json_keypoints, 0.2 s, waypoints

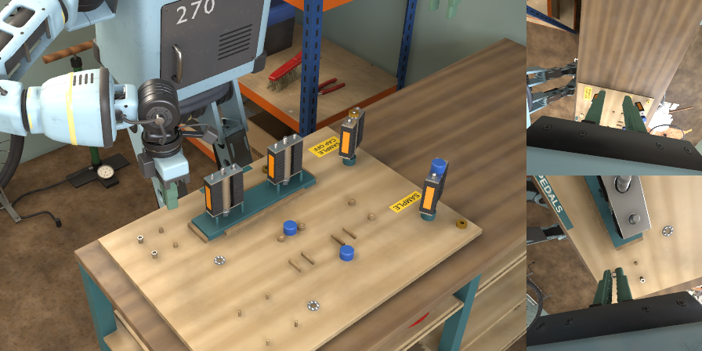R 336 -285 927, 0 0 -100, 99 -16 0, 9. L 436 298 1176, 0 0 -100, 100 1 0, 32. Base. Camera 1187 -723 1762, -61 47 -64, 61 79 0
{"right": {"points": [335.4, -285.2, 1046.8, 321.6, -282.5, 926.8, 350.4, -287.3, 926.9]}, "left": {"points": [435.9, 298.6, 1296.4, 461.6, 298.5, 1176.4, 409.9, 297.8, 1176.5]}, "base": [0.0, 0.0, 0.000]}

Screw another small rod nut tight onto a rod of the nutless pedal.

{"right": {"points": [342.8, -251.8, 1089.8, 333.4, -254.3, 969.8, 352.8, -248.1, 969.9]}, "left": {"points": [436.2, 299.0, 1295.9, 461.9, 298.9, 1175.8, 410.1, 298.1, 1175.9]}, "base": [0.1, -0.1, 0.000]}
